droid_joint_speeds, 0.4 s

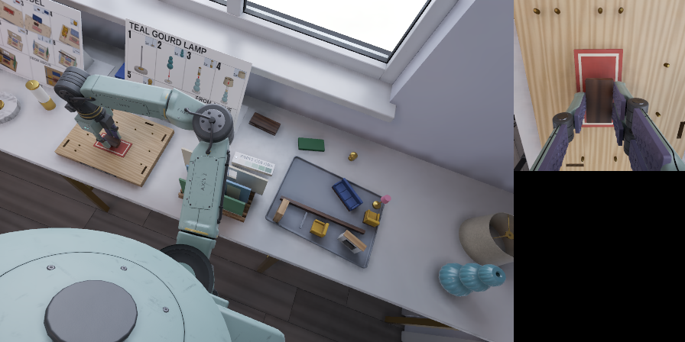R joints -7 103 -92 93 -77 88 10, 543 437 65, 0 -1 -100, 100 0 0, 29. Torso joints 579. Base. Camera 211 -85 911, 44 4 -90, 34 -93 12

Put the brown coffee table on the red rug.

[0.01, 0.04, 0.04, 0.00, 0.04, 0.03, 0.00, 0.84, 0.000, 0.000, 0.000, 0.000]
